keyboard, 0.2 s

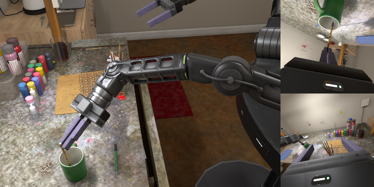R 16 447 990, -87 34 -37, -37 6 93, 110. L -222 595 473, -56 45 -69, 78 3 -62, 6. Camera 783, -1 65 76, 100 1 0

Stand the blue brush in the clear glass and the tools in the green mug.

L> f22 x5
